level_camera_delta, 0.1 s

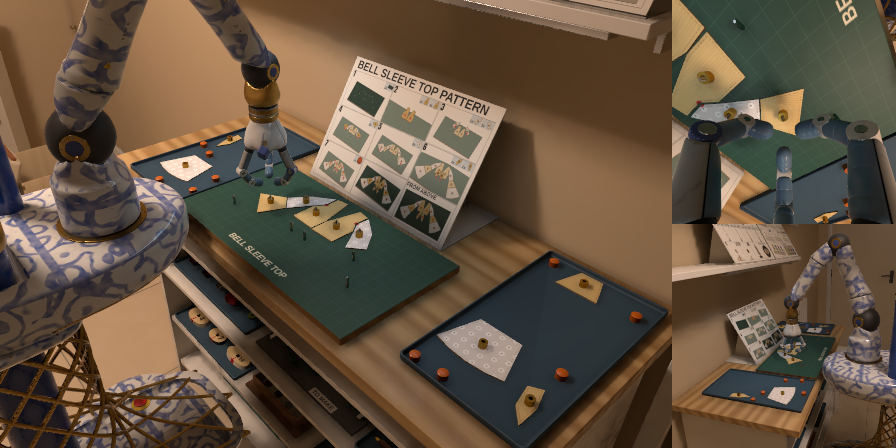R -143 622 1106, 0 100 0, -89 1 45, 27, tips 0 -22 132, 19 11 132, -19 11 132. Base. Camera 693, 0 55 83, 100 0 0

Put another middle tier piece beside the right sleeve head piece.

R500500500500500500499t500500500i500499500m500499500 B500495500
